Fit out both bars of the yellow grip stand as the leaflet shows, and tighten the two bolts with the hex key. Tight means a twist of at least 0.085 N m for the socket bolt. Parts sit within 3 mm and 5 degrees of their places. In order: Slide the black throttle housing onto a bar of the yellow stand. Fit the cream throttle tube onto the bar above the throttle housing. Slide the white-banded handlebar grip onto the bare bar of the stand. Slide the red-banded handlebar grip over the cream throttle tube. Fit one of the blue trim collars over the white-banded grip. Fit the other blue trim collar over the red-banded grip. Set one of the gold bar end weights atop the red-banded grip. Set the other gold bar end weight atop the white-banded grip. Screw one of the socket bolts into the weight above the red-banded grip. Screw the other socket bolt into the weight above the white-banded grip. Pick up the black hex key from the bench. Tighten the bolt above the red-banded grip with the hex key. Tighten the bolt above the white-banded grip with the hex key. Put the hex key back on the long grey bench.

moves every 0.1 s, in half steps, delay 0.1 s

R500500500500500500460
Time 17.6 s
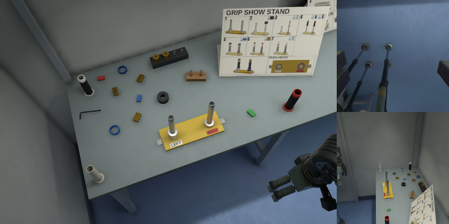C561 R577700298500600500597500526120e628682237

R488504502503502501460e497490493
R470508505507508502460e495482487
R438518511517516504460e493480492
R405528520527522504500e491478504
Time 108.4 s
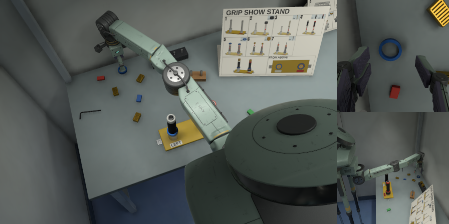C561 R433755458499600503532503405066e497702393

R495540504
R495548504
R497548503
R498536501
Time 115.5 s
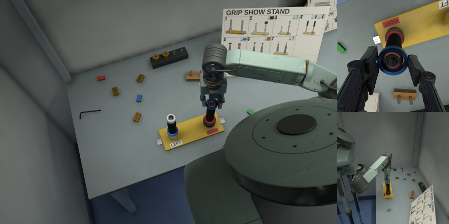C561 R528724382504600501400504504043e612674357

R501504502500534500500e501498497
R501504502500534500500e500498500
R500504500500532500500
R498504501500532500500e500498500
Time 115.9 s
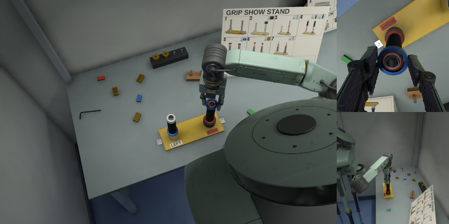C561 R528725382504600500404504527043e612674356

R500504500500532500500e501502502
R500502500500526500500
R500500500500514500500
hold
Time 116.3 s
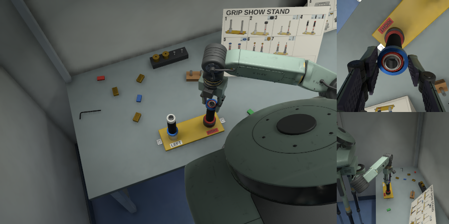C561 R528726382504600499412504548043e612673356

hold
hold
R500508500e503514507
R500518500e505528517
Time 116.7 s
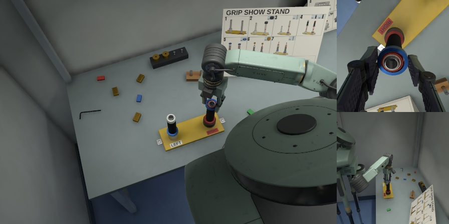C561 R528726382504600499413504549043e612673356

R500534500e508540525
R500548500e507538523
R500558500e506530515
R499562498
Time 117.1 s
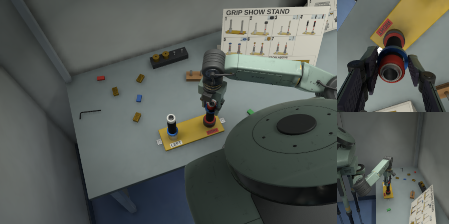C561 R528734382504600498413504549043e613679360

R499562498
R500556500
R500540500
R500524500498500501500
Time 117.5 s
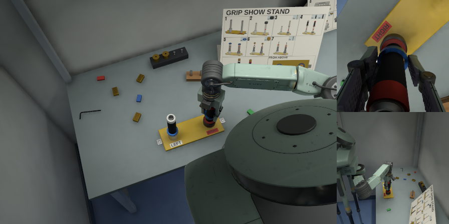C561 R528746382504600498413504549043e614684362

R501510502488500507500
R501504504475500514500
R502502506469500519500e517540495
R502500506467500519500
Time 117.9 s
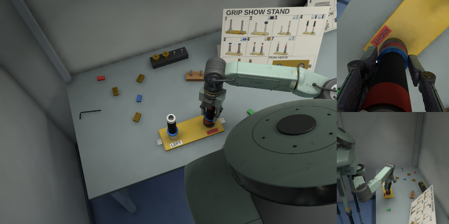C561 R529748383498599487413504549043e615689362

R502502506467500519500
R502502506467500519500
R502504506465500520500
R502504506466500518500
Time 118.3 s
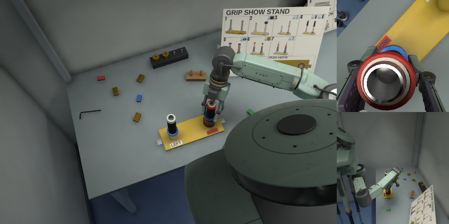C561 R529748384484592464412504548043e618698363

R501504504472500515500
R501506504479500512500
R501510502
R500516500500500500500
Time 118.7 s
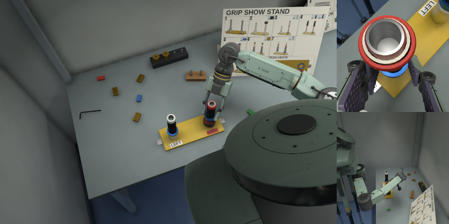C561 R530749384475581447412503547043e618706364

R500522500507500495500
R497518499507500495500
R500510500507500495500
R500508500506500498500
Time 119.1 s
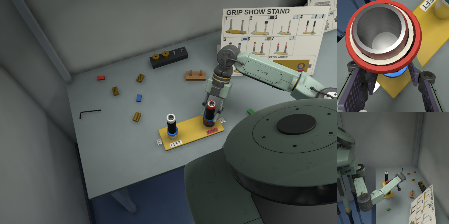C561 R529752384477583450412504547043e618707364

R500506500504500499500
R500504500
hold
hold
R500500500
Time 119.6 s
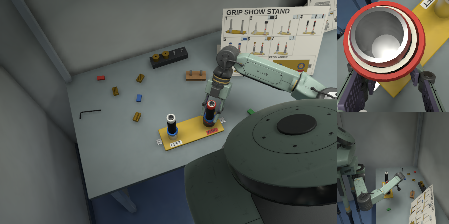C561 R529752384477585452412503547043e618706364

hold
hold
hold
R500500500500500500518
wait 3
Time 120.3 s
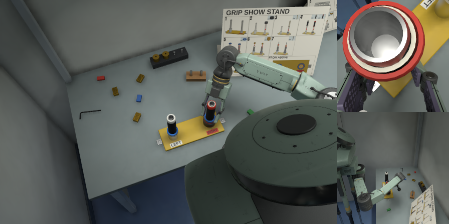C561 R529752384478585452412504547050e618706364

hold
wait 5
R499502498
hold
hold
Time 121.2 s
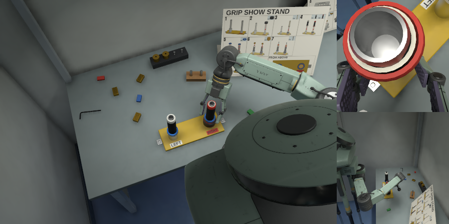C561 R529752384477585452412504547061e618706364

hold
R503490507
R508476516
R513452529
R518432540
